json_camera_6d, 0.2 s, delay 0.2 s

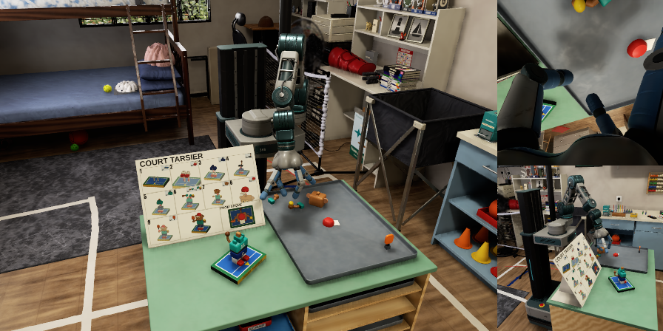R 147 99 1323, 9 98 18, 61 9 -79, 34, tips 0 -27 157, 124 0 138, 0 27 157, -124 0 138. Base. Camera 839, 0 -88 -47
{"arm": {"position": [0.147, 0.099, 1.323], "rotation": [0.785, -0.181, 0.592, 0.612, 0.086, -0.786], "gripper": 0.034, "thumb": [0.000, -0.027, 0.157], "index": [0.124, 0.000, 0.138], "middle": [0.000, 0.027, 0.157], "ring": [-0.124, 0.000, 0.138]}, "base": [0.000, 0.000, 0.000]}

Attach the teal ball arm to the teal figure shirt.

{"arm": {"position": [0.183, 0.075, 1.409], "rotation": [0.824, -0.239, 0.513, 0.549, 0.115, -0.828], "gripper": 0.034, "thumb": [0.000, -0.027, 0.157], "index": [0.124, 0.000, 0.139], "middle": [0.000, 0.027, 0.157], "ring": [-0.124, 0.000, 0.138]}, "base": [0.000, 0.000, 0.000]}
